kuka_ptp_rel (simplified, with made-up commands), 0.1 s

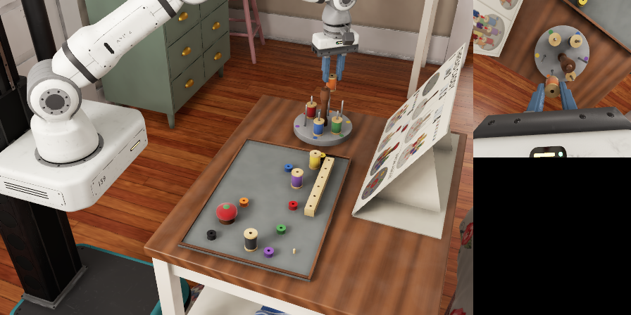R joints -39 52 56 0 71 93, 605 444 926, 0 -1 -100, -81 -59 0, 27. Torso joints 451. Base. Camera 841 -811 1595, -31 74 -60, 93 36 -3

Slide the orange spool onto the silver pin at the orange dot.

PTP_REL {A1 -0.06, A2 0.38, A3 0.02, A4 0.00, A5 -0.39, A6 0.06}
GRIP(20.8)
